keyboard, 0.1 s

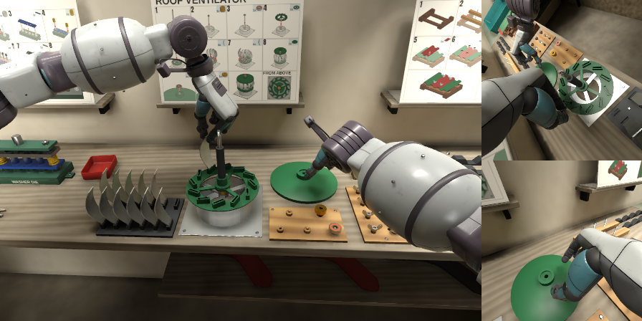R 206 506 724, -35 84 41, 75 0 66, 38, tips 21 18 153, 22 98 154, 8 54 93. L -94 395 724, -31 92 23, -89 -37 26, 0, tips 21 -45 154, 25 -64 155, 9 -56 78. Base. Camera 574, -2 55 84, 100 3 0

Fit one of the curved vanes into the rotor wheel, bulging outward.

L> thumb 0 2 0 index -1 -1 1
